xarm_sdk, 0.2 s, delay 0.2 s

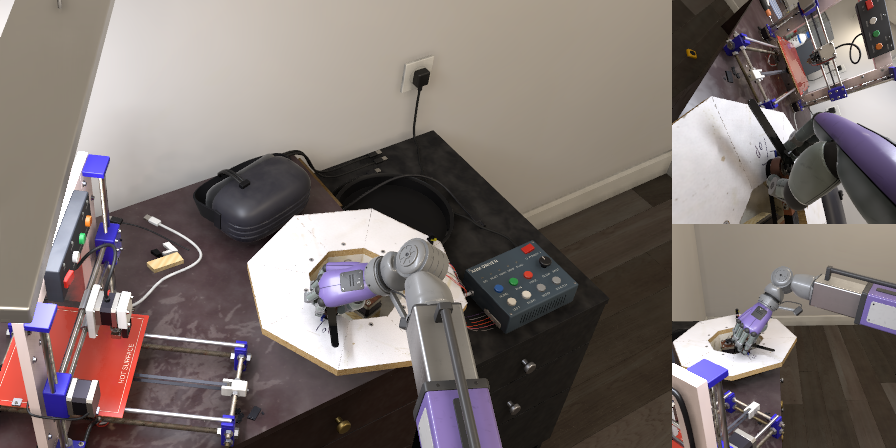R 700 -171 111, 40 -12 -91, 43 90 7, 24, tips 16 28 122, 21 67 123, 4 67 123, -13 60 120, -28 63 108. Camera -212 542 1441, 57 -44 -70, -54 -84 9
arm.set_servo_cartesian([699.9, -170.6, 111.3, 175.7, 24.0, 153.0])
arm.set_gripper_position(221)
arm.move_thumb(15.7, 27.8, 122.1)
arm.move_index(21.0, 66.7, 123.3)
arm.move_middle(4.0, 67.4, 123.1)
arm.move_ring(-12.6, 60.2, 119.5)
arm.move_little(-27.9, 63.0, 107.7)

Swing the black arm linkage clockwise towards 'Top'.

arm.set_servo_cartesian([688.5, -168.2, 137.7, 175.6, 24.1, 153.1])
arm.set_gripper_position(254)
arm.move_thumb(16.2, 26.3, 122.1)
arm.move_index(21.0, 69.3, 123.1)
arm.move_middle(4.5, 70.2, 123.2)
arm.move_ring(-12.6, 63.1, 119.5)
arm.move_little(-27.9, 65.1, 107.7)
